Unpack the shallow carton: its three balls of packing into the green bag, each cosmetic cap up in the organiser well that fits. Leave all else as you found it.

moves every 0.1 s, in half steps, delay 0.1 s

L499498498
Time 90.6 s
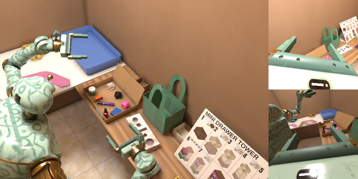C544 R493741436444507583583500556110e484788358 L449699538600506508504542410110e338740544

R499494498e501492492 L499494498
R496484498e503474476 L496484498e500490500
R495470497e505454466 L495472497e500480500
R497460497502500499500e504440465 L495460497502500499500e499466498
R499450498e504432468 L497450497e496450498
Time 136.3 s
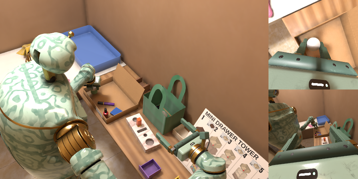C544 R543698409444507582583499556110e514716329 L451778543507591540600496492041e397765484

L591466443490534482500
L595466436491536481500e539498503
L593468433491538484500e533498511
L589468428493538485500e536498514
L588466424493538485500e538498510
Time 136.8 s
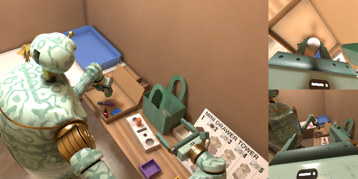C544 R543698409444507582583499556110e514716329 L475770527530591527591481463041e410765482

L585468421494540487500e539496511
L581470419495540488500
L576470416497540487500e535494520
L574474412498540489500e535492531
L570478410501542492500e536490527
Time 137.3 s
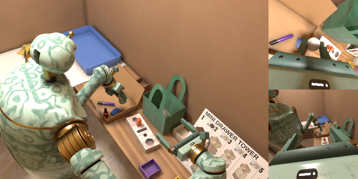C544 R543699409444507582583499556110e514716329 L497761506547588510570471434041e420764485

L568484407502544493500e540488516
L565490404503544495500
L561498402506544498500
L558506402510544499500
L555518405513544500500
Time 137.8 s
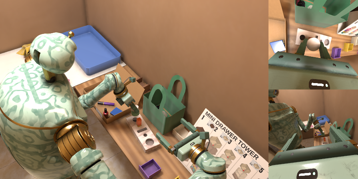C544 R543699409444507582583499556110e514716329 L514759481551586495538472412041e431760489

L554528406517542501500e545478506
L552542410520540504500e547476499
L550550417522538504500e549472495
L543556436522532504500
L533554453522526504500
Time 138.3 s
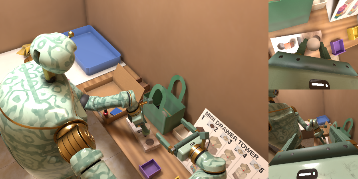C544 R543699409444507582583499556110e514716329 L528768458545589493504490401041e444754490

L520542472514516504500
R497498500 L511528485507508502500
L503516497
hold
L498500501
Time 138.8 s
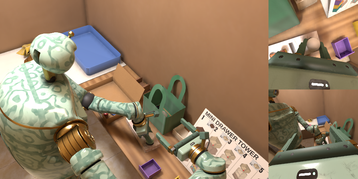C544 R543698409444507582583499556110e514716329 L532776453542590497494500400041e450750489

hold
L500500500
L500504500
L500506500
L500508500500500503500
L500510500
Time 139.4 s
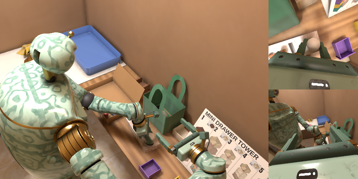C544 R543698409444507582583499556110e514716329 L533778453542591497495500400041e450750489

L499510498500500500500
L497508500
L498508501
L500508500
L500510500
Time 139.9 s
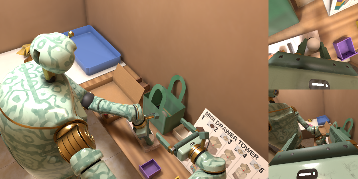C544 R543698409444507582583499556110e514716329 L533780453542591497495500400041e450750490

L500508500
L497508500
L497508500
L499510498
L500510500500500500510
